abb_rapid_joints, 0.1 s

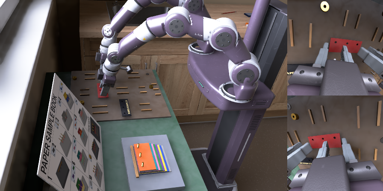R joints 3 38 26 76 30 32 -27, 560 -159 858, 20 25 -95, 1 -97 -26, 37. L joints -22 42 29 63 18 30 9, 560 -51 859, 21 -25 -94, 0 -97 26, 37. Torso joints 673. Base. Camera 623 941 1555, -20 -79 -59, -98 19 8
T_ROB_R: MoveAbsJ [3.3,38.0,26.5,76.3,30.2,31.8,-27.0], vmax, fine, tool0;
T_ROB_R: g_MoveTo 37.0;
T_ROB_L: MoveAbsJ [-22.1,41.8,29.2,62.6,17.9,30.5,9.4], vmax, fine, tool0;
T_ROB_L: g_MoveTo 36.9;
Set_torso [673.0];
Set_base [0.0,0.0,0.0];

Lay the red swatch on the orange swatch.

T_ROB_R: MoveAbsJ [2.9,38.5,27.5,76.1,32.0,30.0,-28.2], vmax, fine, tool0;
T_ROB_L: MoveAbsJ [-22.3,42.7,30.0,62.3,19.0,28.6,8.4], vmax, fine, tool0;
Set_base [0.2,0.0,0.0];
